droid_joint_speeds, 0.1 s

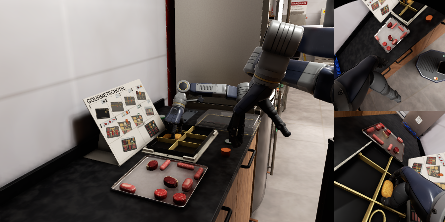R joints 77 56 -73 71 89 -81 -73, 461 -396 28, 1 1 -100, 52 85 2, 36, tips 15 11 125, 15 78 126, 6 45 63, -10 42 56, -22 42 51. L joints -61 98 58 125 -100 -114 -100, 304 185 272, -30 22 -93, -76 53 37, 96, tips 15 12 123, 21 -106 124, 4 -106 125, -13 -107 122, -28 -104 102. Torso joints 670. Base. Camera 567 792 549, -5 -95 -31, -100 6 -3

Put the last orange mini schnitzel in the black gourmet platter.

[-0.02, -0.01, 0.00, -0.04, 0.00, 0.01, -0.03, 0.79, 0.000, 0.000, 0.000, 0.000, 0.000, 0.000, 0.000, 0.000, 0.000, 0.000, 0.000, 0.000, 0.000, 0.000, 0.000, 0.00, -0.01, 0.00, -0.01, 0.01, 0.00, 0.02, 0.00, 0.000, 0.000, 0.000, 0.000, 0.000, 0.000, 0.000, 0.000, 0.000, 0.000, 0.000, 0.000, 0.000, 0.000, 0.000, 0.000, 0.000, 0.000, 0.00]
